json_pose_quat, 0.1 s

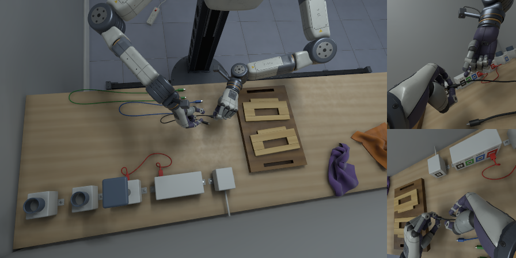R 553 -185 135, -20 85 -49, 74 -20 -64, 8, tips 15 30 124, 15 63 125, 6 44 74, -10 40 66, -22 39 60. L 560 -127 107, 57 -51 -64, -66 18 -73, 1, tips 18 -34 106, 19 -56 107, 7 -45 63, -10 -43 56, -22 -42 51. Base. Camera 826 -351 907, -28 16 -95, 14 98 13
{"right": {"position": [0.553, -0.185, 0.135], "rotation": [0.487, -0.765, -0.403, -0.128], "gripper": 0.008, "thumb": [0.015, 0.030, 0.124], "index": [0.015, 0.063, 0.125], "middle": [0.006, 0.044, 0.074], "ring": [-0.010, 0.040, 0.066], "little": [-0.022, 0.039, 0.060]}, "left": {"position": [0.560, -0.127, 0.107], "rotation": [0.112, -0.495, 0.759, -0.407], "gripper": 0.001, "thumb": [0.018, -0.034, 0.106], "index": [0.019, -0.056, 0.107], "middle": [0.007, -0.045, 0.063], "ring": [-0.010, -0.043, 0.056], "little": [-0.022, -0.042, 0.051]}, "base": [0.000, 0.000, 0.000]}

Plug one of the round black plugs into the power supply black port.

{"right": {"position": [0.553, -0.177, 0.135], "rotation": [0.489, -0.763, -0.404, -0.123], "thumb": [0.016, 0.030, 0.124], "index": [0.015, 0.064, 0.125], "little": [-0.021, 0.039, 0.060]}, "left": {"position": [0.557, -0.126, 0.109], "rotation": [0.129, -0.485, 0.753, -0.425], "gripper": 0.000, "thumb": [0.018, -0.042, 0.102], "index": [0.020, -0.049, 0.104], "middle": [0.007, -0.045, 0.064]}}
